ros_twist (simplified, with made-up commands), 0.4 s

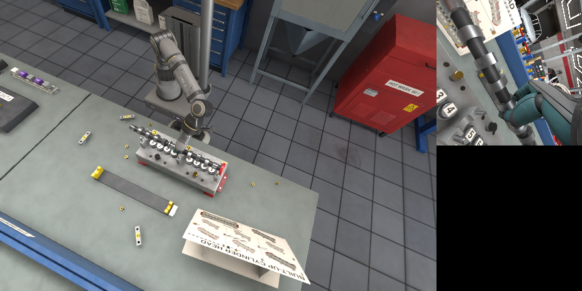R 436 282 223, 1 -34 -94, 100 0 0, 0, tips 14 31 103, 14 44 104, 6 38 53. Base. Camera 757 521 990, -47 -11 -87, -41 91 10

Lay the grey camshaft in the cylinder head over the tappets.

twist: {linear: {x: -0.050, y: 0.030, z: -0.060}, angular: {x: 0.00, y: 0.00, z: 0.00}}
gripper: {position: 0.000}
thumb: {thumb_x: 0.000, thumb_y: 0.000, thumb_z: 0.000}
index: {index_x: 0.000, index_y: 0.000, index_z: 0.000}
middle: {middle_x: 0.000, middle_y: 0.000, middle_z: 0.000}
cmd_vel: {linear: {x: 0.000, y: 0.000}, angular: {z: 0.000}}
